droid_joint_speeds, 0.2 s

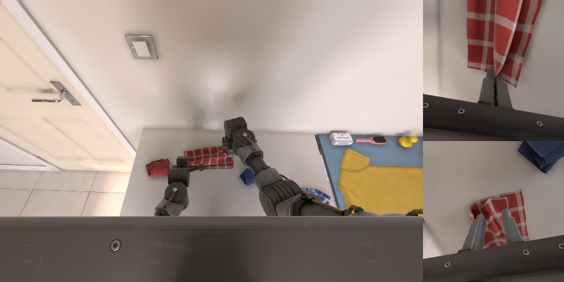R joints 21 -8 -19 63 3 -85 -72, 518 -91 821, 0 0 -100, -100 0 0, 28. L joints -4 -5 -24 79 27 -38 -92, 472 127 785, 61 3 -79, -79 0 -62, 2. Torso joints 940. Base. Head 0 60. Camera 117 0 1619, 50 0 -87, 0 -100 0

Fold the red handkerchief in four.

[-0.06, 0.03, -0.02, 0.30, 0.00, -0.24, 0.02, 0.74, 0.00, 0.00, 0.00, 0.00, 0.00, 0.00, 0.00, 0.95, 0.000, 0.000, 0.000, 0.00, 0.00, 0.00]
